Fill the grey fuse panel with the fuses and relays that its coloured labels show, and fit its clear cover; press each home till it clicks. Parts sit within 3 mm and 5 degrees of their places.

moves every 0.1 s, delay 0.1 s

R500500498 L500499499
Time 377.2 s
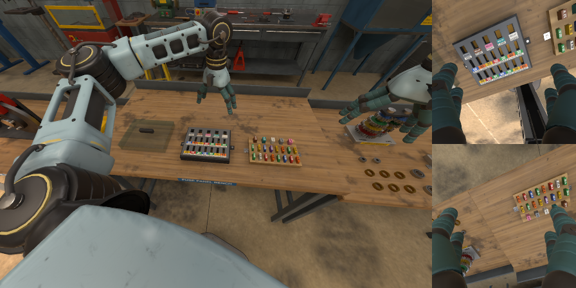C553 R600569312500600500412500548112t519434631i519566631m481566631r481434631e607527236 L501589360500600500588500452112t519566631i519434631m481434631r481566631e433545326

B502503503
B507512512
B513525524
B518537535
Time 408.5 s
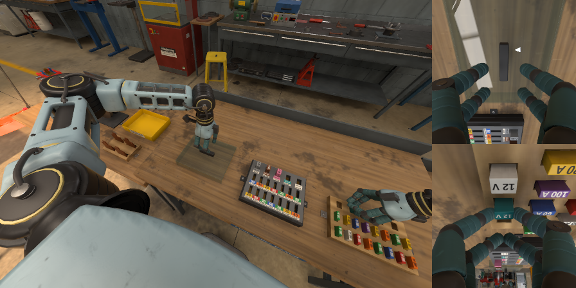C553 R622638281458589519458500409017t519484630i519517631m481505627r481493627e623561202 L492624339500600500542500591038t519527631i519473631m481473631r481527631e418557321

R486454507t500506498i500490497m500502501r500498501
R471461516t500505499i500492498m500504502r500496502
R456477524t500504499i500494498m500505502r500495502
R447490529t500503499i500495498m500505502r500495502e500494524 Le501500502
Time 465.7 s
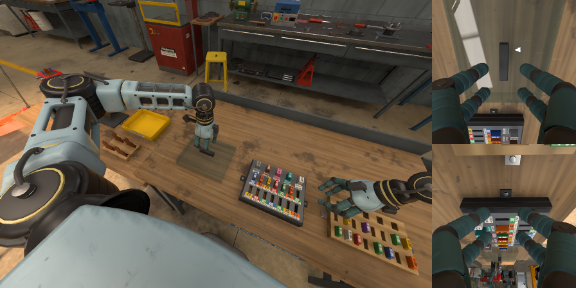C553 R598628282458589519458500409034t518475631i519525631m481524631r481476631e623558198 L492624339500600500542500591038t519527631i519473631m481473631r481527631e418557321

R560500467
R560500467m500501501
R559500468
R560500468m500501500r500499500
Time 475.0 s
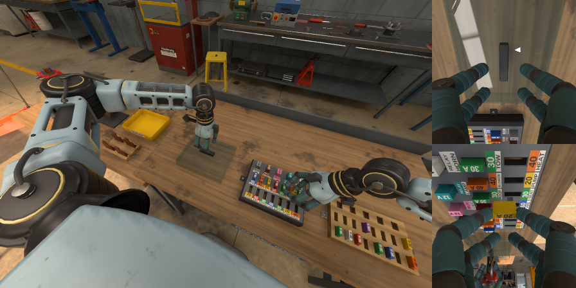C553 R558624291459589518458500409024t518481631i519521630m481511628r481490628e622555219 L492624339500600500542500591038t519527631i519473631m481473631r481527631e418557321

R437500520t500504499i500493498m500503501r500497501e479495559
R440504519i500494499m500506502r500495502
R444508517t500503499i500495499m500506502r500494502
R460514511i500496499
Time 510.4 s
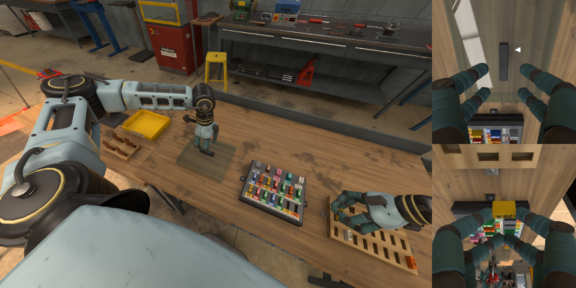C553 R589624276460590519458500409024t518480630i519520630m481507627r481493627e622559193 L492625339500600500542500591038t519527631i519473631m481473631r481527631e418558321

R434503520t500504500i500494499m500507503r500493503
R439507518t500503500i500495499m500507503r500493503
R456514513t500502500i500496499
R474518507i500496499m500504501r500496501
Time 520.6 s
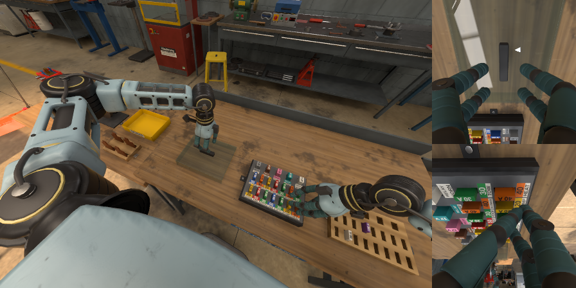C553 R569628282459589519458500409000t518518630i519529641m481512639r481488639e623562204 L492624339500600500542500591038t519527631i519473631m481473631r481527631e418557321

Rt498508494i500484498m500498498r500502499
Rt493499498i500483490m500498491r500501491
Rt487489500i500482476m500501477r500499477
Rt486484501i500487468m500500470r500498472
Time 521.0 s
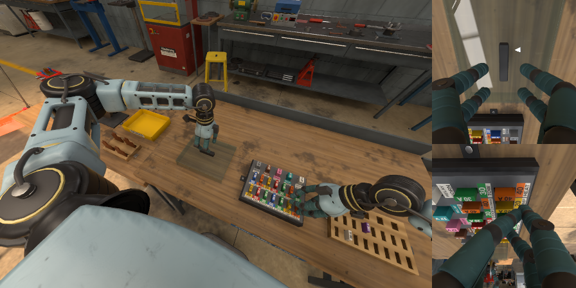C553 R569628282459589519458500409000t512513630i519522636m481508632r481491632e623562204 L492624339500600500542500591038t519527631i519473631m481473631r481527631e418557321

Rt490486501i500493471m500504474r500499474
Rt496492500i500500485r500496486
Rt498497500i500501492
Rt499500499i500500496r500497497
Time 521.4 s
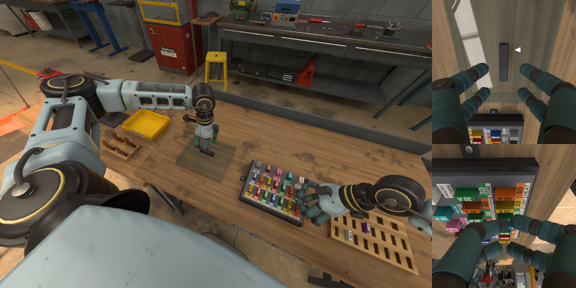C553 R569628282459589519458500409000t502500631i519515610m481512606r481488608e623562204 L492624339500600500542500591038t519527631i519473631m481473631r481527631e418557321

R499500499500500499500t499501500m500501499r500499497
R499500499500501495500i500499498
R499500498499501490500t499501500
R501500498498501485500
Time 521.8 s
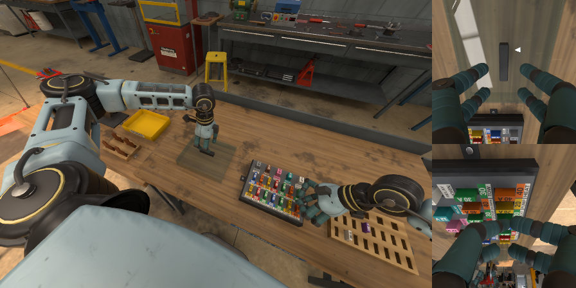C553 R569628282466592519458502409000t502501631i519514606m481512606r481488606e623562205 L492624339500600500542500591038t519527631i519473631m481473631r481527631e418557321

R501501497498501482500t499500501i500499499
R503503496498501479500
R503504496498502478500
R503505496497502477500e496495532
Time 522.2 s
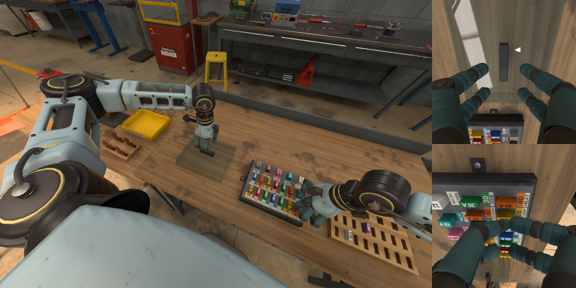C553 R571630281486598516458509410000t501501632i519513606m481512606r481488605e623561211 L492624339500600500542500591038t519527631i519473631m481473631r481527631e418557321

R502506497497502477500
R501506498498502478500
R499505499498501479500
R498504499498501481500
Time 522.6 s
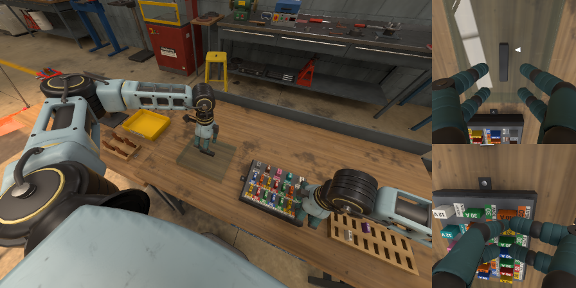C553 R572632280516598513460518410000t501501632i519513606m481512606r481488605e621560223 L492624339500600500542500591038t519527631i519473631m481473631r481527631e418557321

R498503499498501484500
R498504499499501490500
R499507499
R499512498
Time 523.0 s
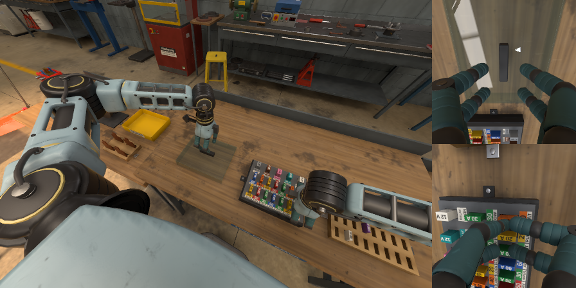C553 R572633280527596512461522411000t501501632i519513606m481512606r481488605e618561232 L492624339500600500542500591038t519527631i519473631m481473631r481527631e418557321

R500516498
R500514498
R500512498t500499500
R501505499
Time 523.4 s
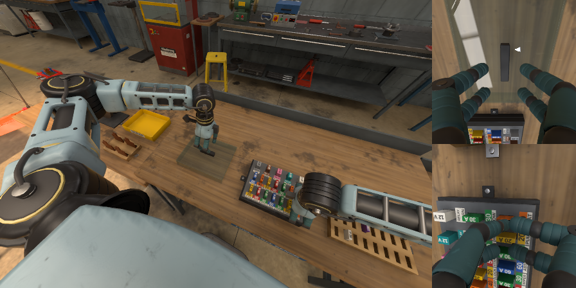C552 R572635281529595513461524411000t501500632i519513606m481512606r481488605e618562233 L492624340501600500542499591038t519527631i519473631m481473631r481527631e419557322

R499497500
R489493504e495496511
R478493508e488497523
R479497507
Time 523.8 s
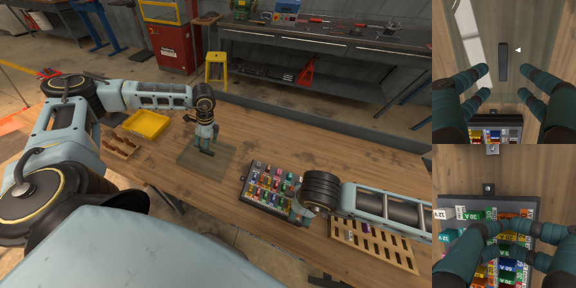C553 R567633282527595512461522411000t501500632i519513606m481512606r481488605e615561236 L492624339500600500542500591038t519527631i519473631m481473631r481527631e418557321

R487503504
R496511501
R500516499
R501514498
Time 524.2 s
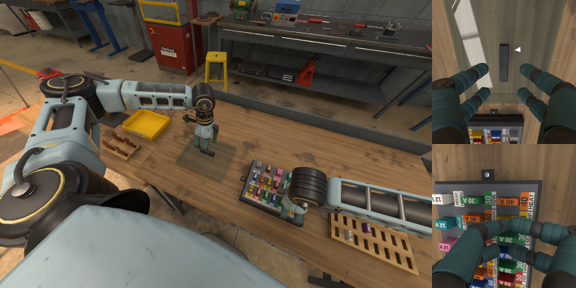C553 R566635284528595512461523411000t501501632i519513606m481512606r481488605e614562240 L492624339501600500542500591038t519527631i519473631m481473631r481527631e418557321

R501512498t499500500
R501504498t500501500
R499496499
R489494504
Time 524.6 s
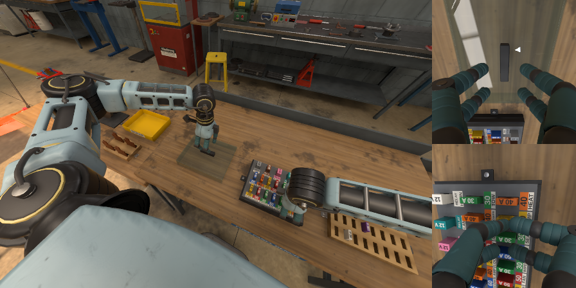C553 R565635284528595512461522411000t501501632i519513606m481512606r481488605e614562240 L492624339500600500542500591038t519527631i519473631m481473631r481527631e419557321

R479493508t499500500
R479497507t500499501
R487503503
R496511500
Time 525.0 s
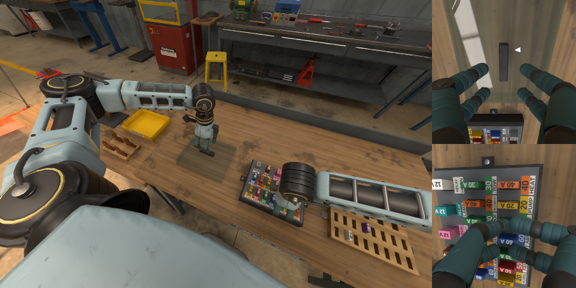C553 R559634286527595511461522410000t501500633i519513606m481512606r481488605e610563245 L492624339500600500542500591038t519527631i519473631m481473631r481527631e418557321

R500516499
R501515499
R501513498t500499500
R502505499
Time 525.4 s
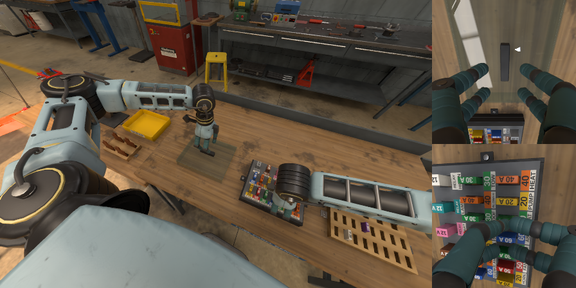C552 R559635287528595513461523411000t502501632i519513606m481512606r481488605e610564247 L492624340501600500542499591038t519527631i519473631m481473631r481527631e419557322

R500497500
R489494505
R479493509e484498519
R479497506
